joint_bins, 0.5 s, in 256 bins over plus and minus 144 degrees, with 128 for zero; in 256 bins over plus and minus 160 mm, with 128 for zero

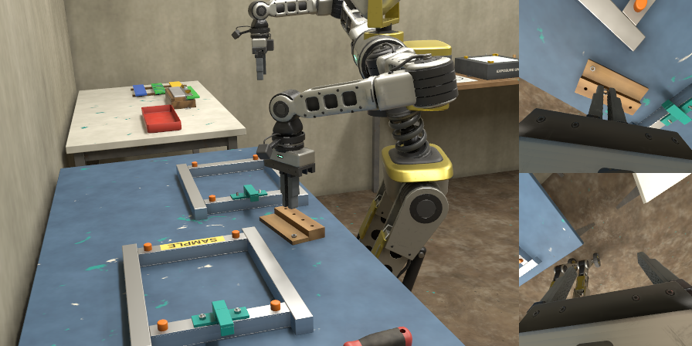R joints -25 116 29 98 113 -87 20, 403 -405 228, 0 0 -100, 0 -100 0, 110. L joints 72 102 -83 124 -93 79 -114, 279 429 76, 1 0 -100, 69 -72 0, 9. Torso joints 420. Base. Camera 221 1638 533, 10 -95 -31, -100 -9 -5

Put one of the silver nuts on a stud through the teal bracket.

128 128 128 128 128 128 128 255 127 119 132 130 127 131 185 1 128 128 128 128
